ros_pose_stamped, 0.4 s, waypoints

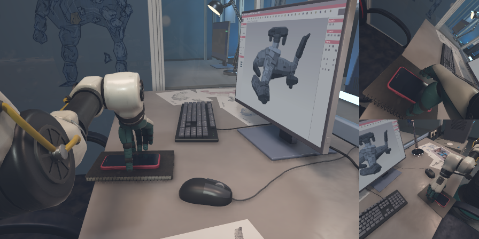R 582 -370 33, 1 0 -100, 99 -12 1, 96, tips 15 -9 124, 21 102 125, 4 103 125, -13 104 122, -28 101 104. Camera -91 -410 342, 95 -12 -30, -13 -99 -3
pose: {position: {x: 0.5819, y: -0.3703, z: 0.0327}, orientation: {x: 0.748, y: 0.664, z: 0.004, w: 0.006}}
gripper: {position: 0.0960}
thumb: {thumb_x: 0.0147, thumb_y: -0.0094, thumb_z: 0.1237}
index: {index_x: 0.0206, index_y: 0.1023, index_z: 0.1254}
middle: {middle_x: 0.0041, middle_y: 0.1030, middle_z: 0.1252}
ring: {ring_x: -0.0125, ring_y: 0.1038, ring_z: 0.1218}
little: {little_x: -0.0277, little_y: 0.1014, little_z: 0.1039}

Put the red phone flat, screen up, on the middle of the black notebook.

pose: {position: {x: 0.5818, y: -0.3702, z: 0.1031}, orientation: {x: 0.748, y: 0.664, z: 0.003, w: 0.006}}
thumb: {thumb_x: 0.0148, thumb_y: -0.0100, thumb_z: 0.1237}
index: {index_x: 0.0205, index_y: 0.1031, index_z: 0.1253}
middle: {middle_x: 0.0042, middle_y: 0.1031, middle_z: 0.1252}
ring: {ring_x: -0.0125, ring_y: 0.1040, ring_z: 0.1217}
little: {little_x: -0.0280, little_y: 0.1022, little_z: 0.1033}
